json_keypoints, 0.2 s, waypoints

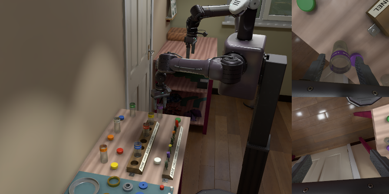R 397 -321 365, 0 0 -100, 0 100 0, 110. L 496 -48 83, 0 0 -100, 63 77 0, 56. Base. Camera -45 1392 912, 36 -82 -44, -91 -41 1
{"right": {"points": [397.6, -321.4, 485.5, 397.5, -386.4, 365.5, 397.4, -256.4, 365.5]}, "left": {"points": [496.4, -47.8, 203.1, 520.2, -18.3, 83.1, 472.2, -77.1, 83.1]}, "base": [0.0, 0.0, 0.000]}

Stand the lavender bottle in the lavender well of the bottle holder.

{"right": {"points": [397.8, -321.5, 485.5, 397.5, -386.5, 365.5, 397.4, -256.5, 365.5]}, "left": {"points": [496.6, -48.4, 203.2, 507.4, -34.6, 83.1, 484.7, -62.4, 83.2]}, "base": [0.1, 0.0, 0.000]}
